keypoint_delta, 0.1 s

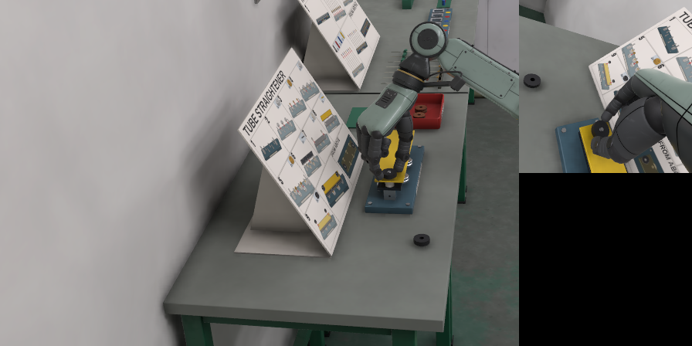R 169 814 1542, -1 100 -1, -86 -1 -51, 15, tips 20 32 149, 20 81 150, 8 52 90, -13 49 80. Base. Camera 1749, -5 46 89, 99 11 0

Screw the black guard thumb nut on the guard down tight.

R500500500495500496506500503t501507498i501492498m500500498r500500497 B500500500
